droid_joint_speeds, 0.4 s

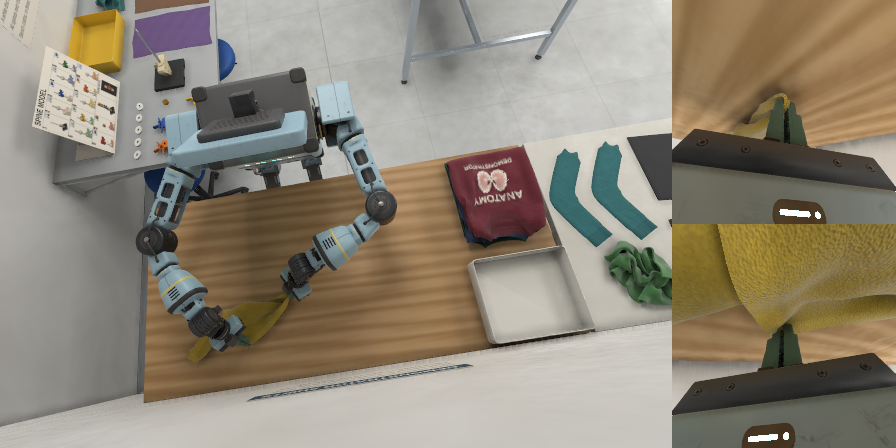R joints 107 33 -87 63 89 -58 -6, 704 -213 25, 33 30 -90, -59 81 5, 3. L joints 112 18 -94 88 79 -58 11, 573 -28 46, 24 -38 -89, 87 50 2, 4. Torso joints 392. Base. Camera 766 212 1270, -33 -3 -94, 16 98 -9

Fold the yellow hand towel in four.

[0.24, 0.32, 0.02, 0.75, -0.39, -0.01, 0.73, 1.00, 0.24, 0.17, 0.07, 0.34, -0.17, -0.15, 0.20, 1.00, 0.000, 0.000, 0.000, 0.000]
